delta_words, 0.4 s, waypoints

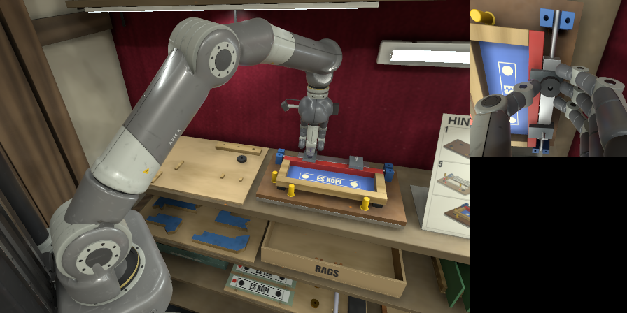R 223 480 779, 0 100 0, 28 0 96, 29, tips 0 -24 176, 30 19 177, 0 28 179, -30 20 177. Camera 582, -3 54 84, 100 5 0

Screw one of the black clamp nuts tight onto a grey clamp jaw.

R down 1 cw 48 close 15t500507498i500499500m500490498r500499500
